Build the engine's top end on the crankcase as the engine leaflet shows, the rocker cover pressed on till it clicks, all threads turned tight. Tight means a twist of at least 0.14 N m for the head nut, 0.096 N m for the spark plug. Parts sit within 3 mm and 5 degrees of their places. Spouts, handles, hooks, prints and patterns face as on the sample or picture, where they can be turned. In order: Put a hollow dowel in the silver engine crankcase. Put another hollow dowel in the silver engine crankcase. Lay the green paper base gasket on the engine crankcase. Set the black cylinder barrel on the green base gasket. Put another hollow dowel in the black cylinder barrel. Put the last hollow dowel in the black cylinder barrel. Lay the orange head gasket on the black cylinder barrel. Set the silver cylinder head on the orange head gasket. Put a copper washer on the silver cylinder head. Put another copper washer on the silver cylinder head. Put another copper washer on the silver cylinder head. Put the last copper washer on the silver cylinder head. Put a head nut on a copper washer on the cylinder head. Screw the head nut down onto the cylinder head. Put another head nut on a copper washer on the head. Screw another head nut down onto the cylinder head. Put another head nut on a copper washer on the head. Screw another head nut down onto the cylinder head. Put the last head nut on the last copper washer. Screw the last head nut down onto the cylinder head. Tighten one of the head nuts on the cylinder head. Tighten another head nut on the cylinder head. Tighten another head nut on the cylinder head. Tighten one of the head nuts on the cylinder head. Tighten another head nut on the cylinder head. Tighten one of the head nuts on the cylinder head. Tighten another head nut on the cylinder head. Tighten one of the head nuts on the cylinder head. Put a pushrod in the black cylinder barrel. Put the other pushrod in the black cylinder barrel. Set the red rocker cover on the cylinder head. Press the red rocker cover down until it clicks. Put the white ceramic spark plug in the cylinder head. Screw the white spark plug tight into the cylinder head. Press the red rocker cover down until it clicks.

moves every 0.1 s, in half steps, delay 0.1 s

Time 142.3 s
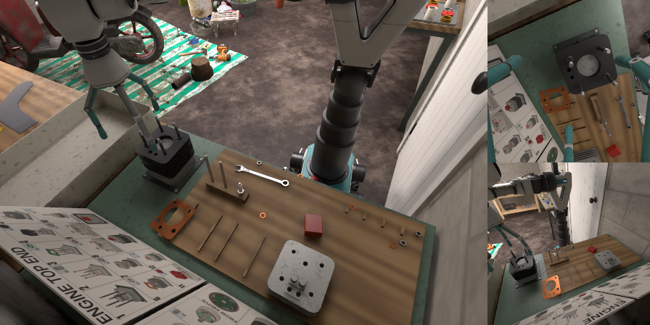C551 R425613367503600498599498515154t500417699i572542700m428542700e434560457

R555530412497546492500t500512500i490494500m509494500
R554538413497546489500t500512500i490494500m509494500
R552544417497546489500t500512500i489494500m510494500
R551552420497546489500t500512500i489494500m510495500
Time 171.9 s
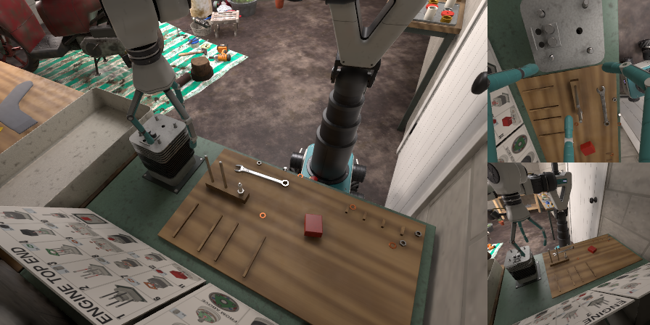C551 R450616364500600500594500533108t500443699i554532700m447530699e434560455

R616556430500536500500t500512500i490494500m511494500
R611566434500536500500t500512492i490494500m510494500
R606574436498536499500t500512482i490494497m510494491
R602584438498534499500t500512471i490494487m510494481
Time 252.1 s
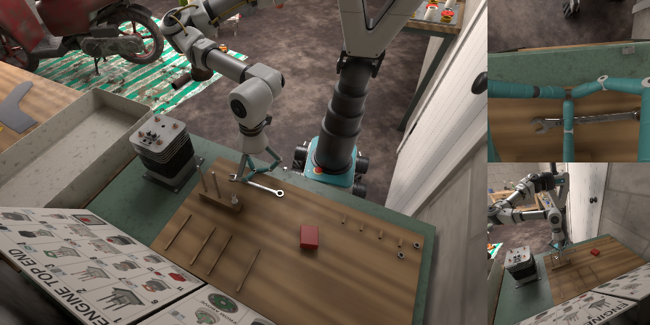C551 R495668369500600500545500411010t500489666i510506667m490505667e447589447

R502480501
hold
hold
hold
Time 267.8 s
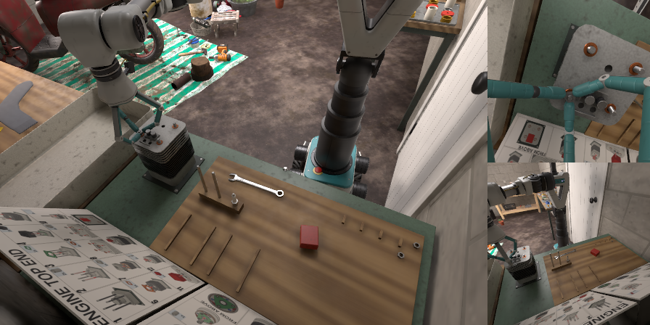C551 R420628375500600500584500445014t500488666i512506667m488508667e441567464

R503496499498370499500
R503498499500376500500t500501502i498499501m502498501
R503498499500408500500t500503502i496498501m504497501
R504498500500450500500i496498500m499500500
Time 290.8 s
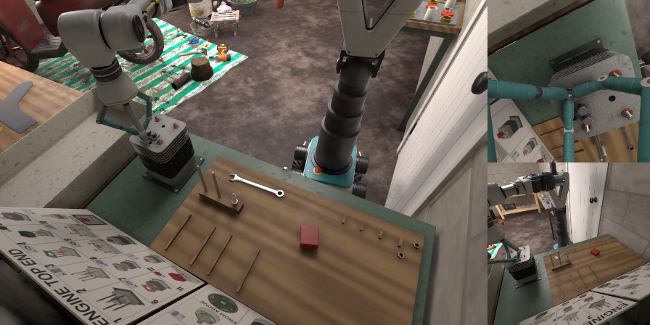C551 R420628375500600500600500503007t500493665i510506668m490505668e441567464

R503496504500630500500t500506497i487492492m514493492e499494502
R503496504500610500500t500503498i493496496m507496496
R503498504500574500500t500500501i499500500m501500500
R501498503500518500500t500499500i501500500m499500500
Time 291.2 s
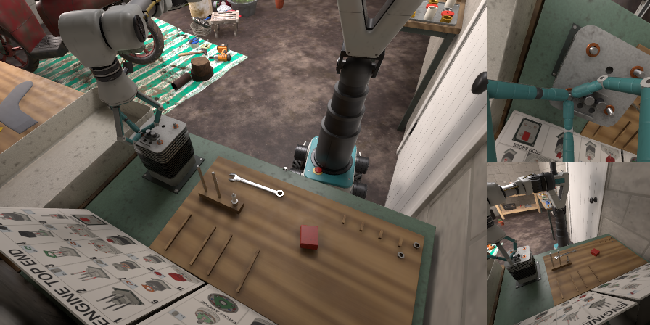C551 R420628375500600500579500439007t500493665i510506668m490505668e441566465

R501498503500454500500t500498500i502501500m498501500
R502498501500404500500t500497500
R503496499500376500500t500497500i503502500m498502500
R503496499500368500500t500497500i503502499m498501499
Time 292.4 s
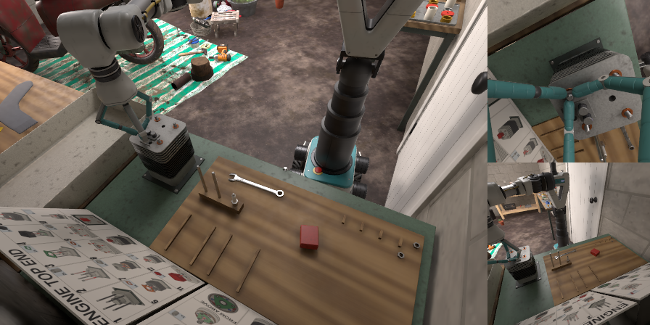C551 R420628375500600500600500503010t500491666i511506667m490506667e441567464

R503498504500630500500t500509495
R503498504500608500500t500504498i493495496m508496496
R503498504500574500500t500499501i501500500m501500500
R502498501500518500500t500498501m499501500
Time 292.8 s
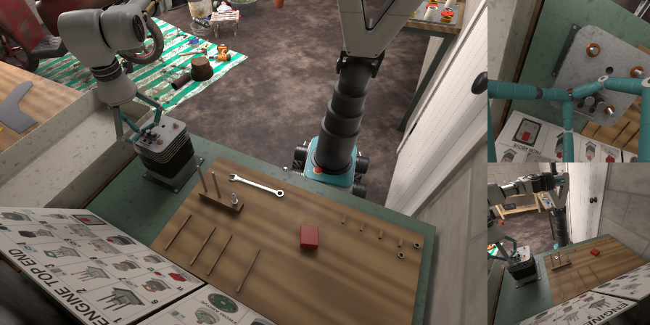C551 R420628375500600500580500439007t500493664i510506667m490505667e441566465

R502498501500454500500t500497501i502501500
R502498501500404500500t500495500i503502500m497502500
R503496499500376500500t500496500i503501500
R503496499500368500500
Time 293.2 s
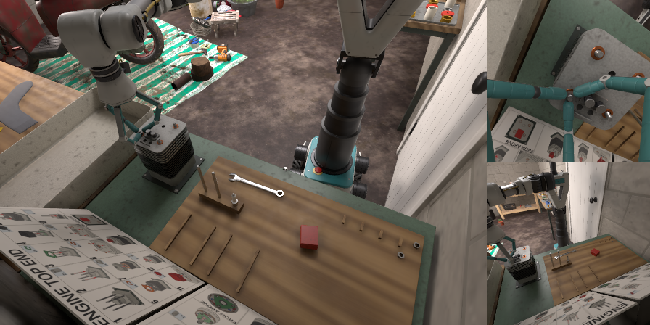C551 R420629375500600500592500460014t500489665i512507667m488507667e441567464

R504496497499370502500t500499501
R503496499499394502500t500498502
R504496500500432500500t500498502i500500501
Rt500498501
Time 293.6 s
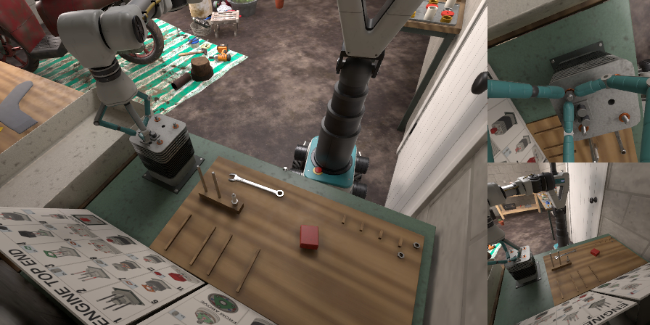C551 R420628375500600500597500526017t500487666i513507667m487507667e441567464

Rt500499501
R502498501
hold
hold
R504498502500496500500t500503500i497499500m502499500
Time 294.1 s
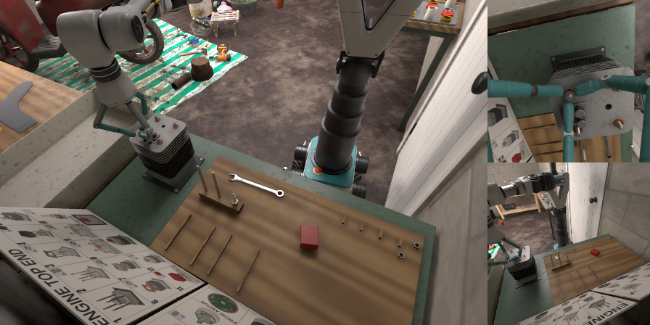C551 R420628375500600501594499534018t500485668i514508668m487507667e441567464

R504496502499500502500t500505500i495498500m504498500
R504496502499536502500t500505500i495498500m504498500
R503496504500580500500t500504500i496498500m504498500e500498500
R503498504500614500500t500503498i497498498m503498498
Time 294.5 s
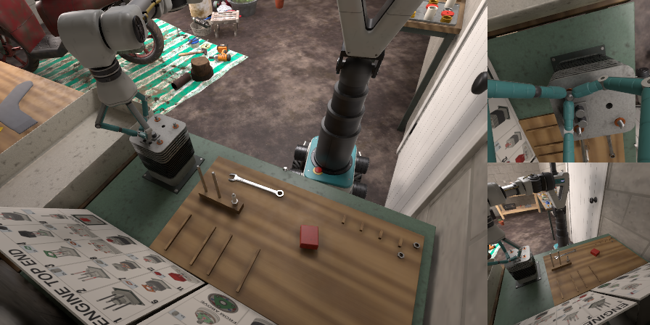C551 R420628375500600500597500526010t500490668i510506668m490506668e441567464

R503498504500628500500t500507495i491495494m509495494
R503498504500630500500t500511492i485492489m514492490
R503496504500624500500t500508495i488493492m511493493
R503498504500592500500t500500501i496497498m504498498
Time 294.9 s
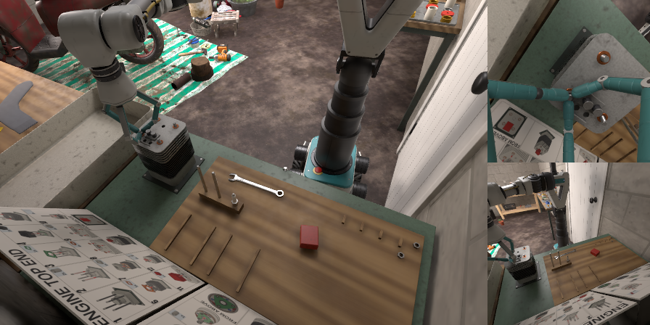C551 R420628375500600500591500458007t500493664i509506667m490505667e441567464

R504498502500550500500t500497503i501500501m500501501
R502498501500484500500t500496503i502501501m499501501
R502498501500426500500t500495502i502501500m498502500e499494497
R500498500500388500500t500496501i503501500m497502500
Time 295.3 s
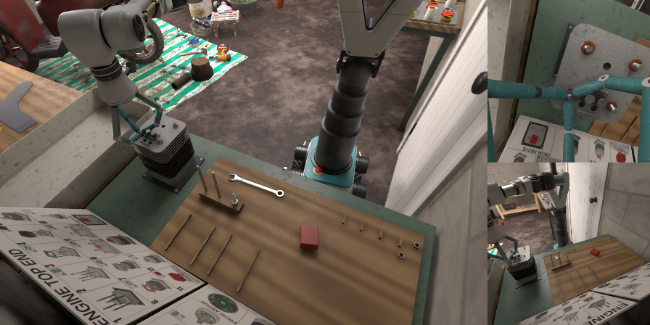C551 R420628375500600500580500439011t500490667i511507669m489506668e441567464

R503496499498370499500t500496500i503501500m497502500
R503496499498368499500i502501500m498501500
R503496499500376500500t500503500i496498499m503498500
R503498499499408502500i495497499m505497500
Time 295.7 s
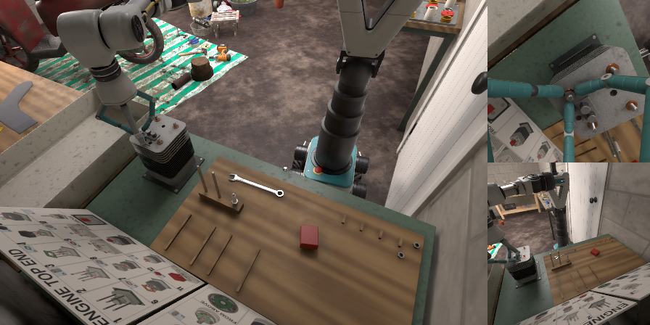C551 R420628375501600500600499505019t500486667i514508668m486508668e441567464

R504496500499452502500t500505500i495497499
R504496502500516500500t500500501i499500499m501500499
R503498504500574500500t500504498i495497497m505497497
R503498504500612500500t500508495i490495494m509495494
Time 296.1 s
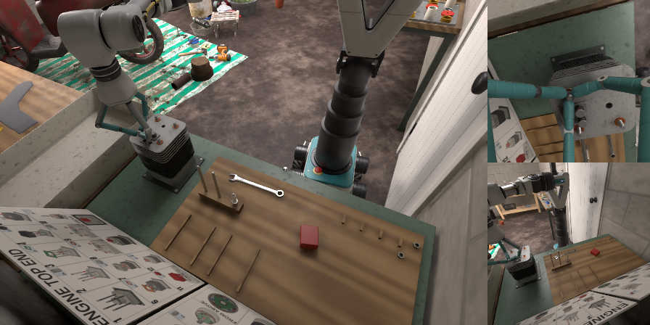C551 R420628375500600500597500526010t500490668i510506668m489506668e441567464

R503498504500630500500t500511493i486492492m513492492
R503498504500632500500i485492491m514492491e499496497
R503498504500624500500t500507496i489493493m511494493
R504498502500592500500t500502499i496498498m504498498
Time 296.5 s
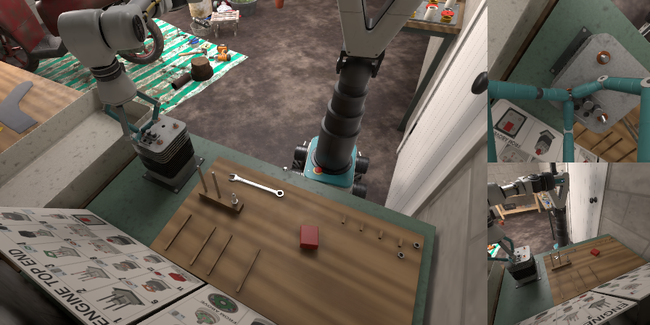C551 R420628375500600500591500458007t500494665i509506667m490505667e441567464

R504498502500550500500t500499500i501500500m499500500
R502498501500484500500t500498500i501501500m499501500
R502498501500426500500t500497500i502501500m498501500
R500498500500386500500t500497500i502501500m498501500
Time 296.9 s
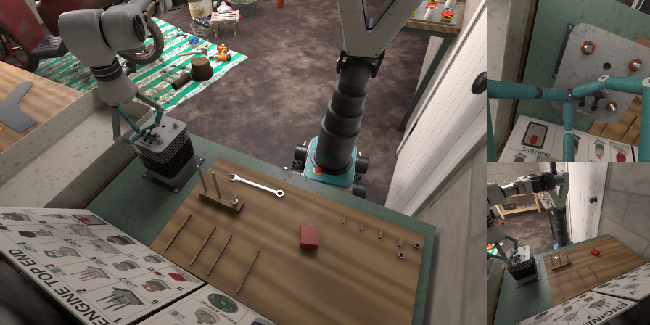C551 R420628375500600500580500439010t500492665i511507667m489506667e441566465

R503498499500370500500t500497500i503501500m497502500
R503496499500368500500i503501500m498501500
R503496499500378500500t500500503i497498500m503499500
R503496499500408500500t500502503
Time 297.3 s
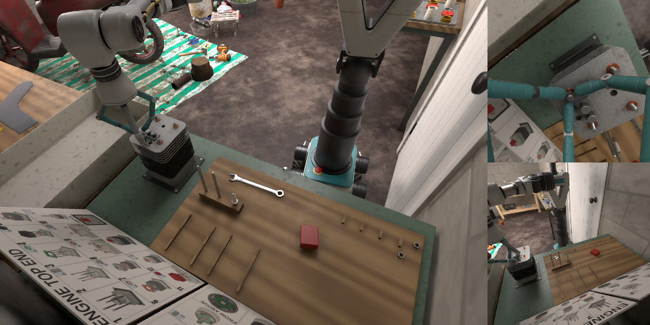C551 R420629375500600500600500505016t500489665i514508668m486508667e441567464

R503496499500452500500m504498500
R504496502500516500500t500499500i499500499m501500500
R504498502499574502500t500504497i494496496m506497497e500496504
R503498504499612502500t500509493i488493492m511494493
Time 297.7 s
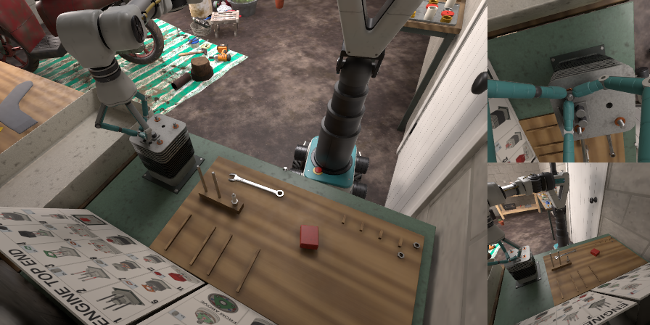C551 R420628375500600501597499526011t500490667i511506668m489506668e441567464

R503496504500628500500t500512492i485492490m514492490
R503498504500632500500t500508496m514492491
R503498504500624500500t500505497i489494493m511495493
R503498504500592500500t500502499i496498498m504498498
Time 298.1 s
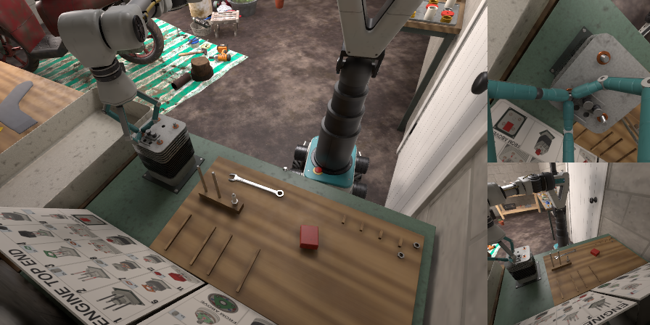C551 R420628375500600500591500458007t500493664i509506667m490505667e441567464

R502498501500550500500t500499500i501500500m499500500
R502498501500484500500t500498500i501501500m499501500
R502498501500426500500t500497500i502501500m498501500
R502496501500388500500t500497500i502501500m498501500
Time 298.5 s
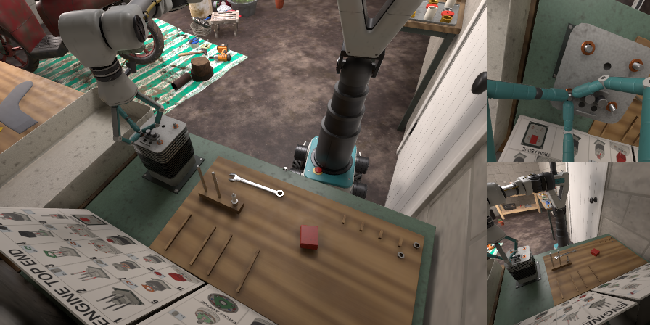C551 R420629375500600500580500440010t500492664i511507667m489506667e441567464

R503496499500370500500t500498500i502501500m498501500e500496500
R503496499500368500500
R503496499500378500500t500497501
R503498499500412500500t500496502
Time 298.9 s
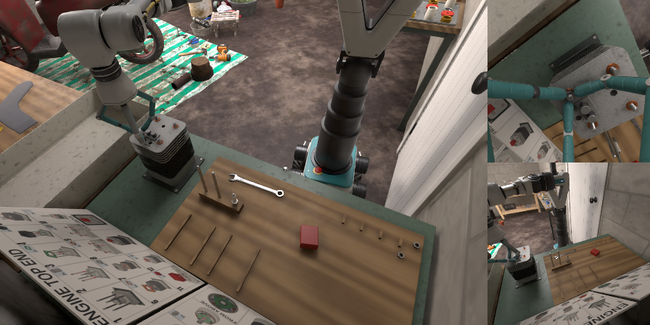C551 R420629375500600500600500505014t500489664i513508667m486507667e441567464

Rt500496503m500501501
hold
hold
R504496502
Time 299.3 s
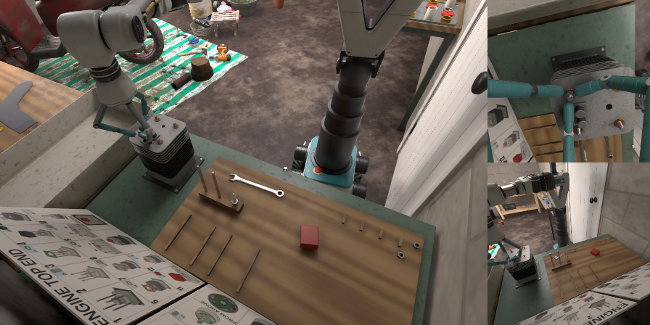C551 R420629375500600500594500534018t500485667i513508667m486508667e441567464

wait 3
R504496502i501500501
hold
hold
R504496502500496500500t500505500i496498500m504497500
R504496502500500500500
R504496502500534500500i495497500m505497500
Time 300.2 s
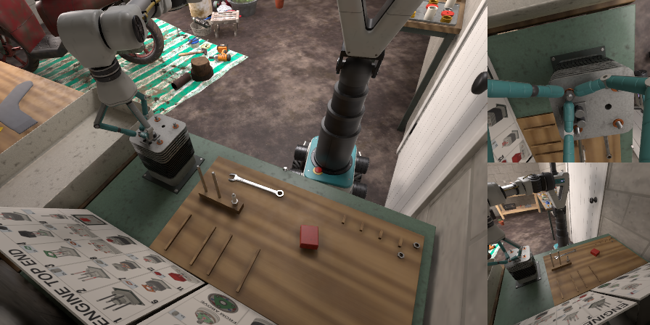C551 R420628375500600500594500535014t500488667i512507668m488507668e441567464

R503496504500578500500t500500499i499499499m502499499
R503498504500614500500t500504497i495497496m506497496
R503498504500630500500t500508495i490495493m510494493
R503498504500632500500t500510494i486493491m514491490
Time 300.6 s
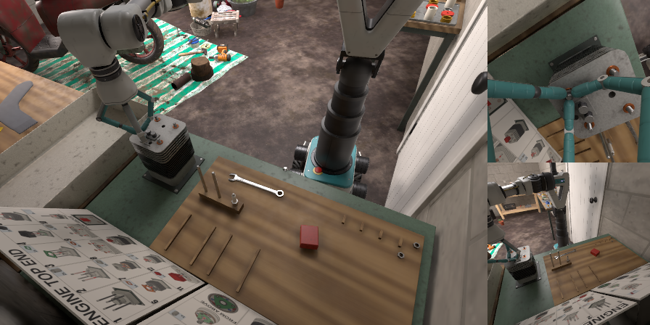C551 R420628375500600500600500493009t500491665i510505667m490506668e441567464

R503498504500624500500e500498500
R501498503500592500500t500504497i492494494m511495493
R501498503500548500500t500497501i499498499m503499498
R501498503500484500500t500493503i504501501m498503500
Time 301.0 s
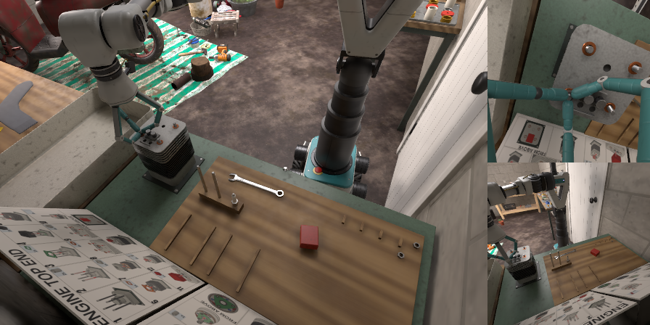C551 R420628375500600500577500436007t500492664i509506666m490505667e441567465

R501500503500426500500t500492504i505503502m496503501
R502500501500388500500
R503496499500370500500
R504496497500368500500
